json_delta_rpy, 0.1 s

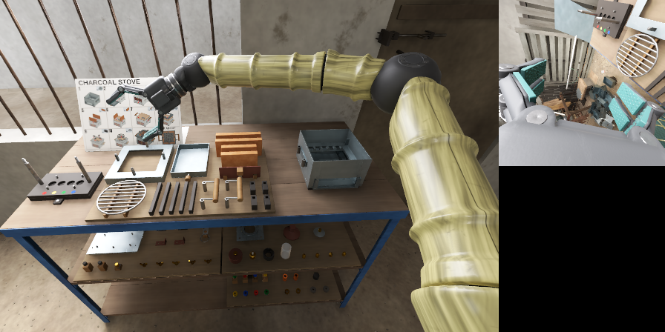R 755 223 300, -21 86 -46, -14 -50 -86, 112. Base. Head -9 39. Camera 135 -13 618, 76 -12 -64, -15 -99 0

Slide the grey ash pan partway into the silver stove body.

{"arm": {"position": {"x": 4.3, "y": -11.4, "z": -14.6}, "rotation": {"roll": -4.8, "pitch": -1.4, "yaw": 0.6}}}
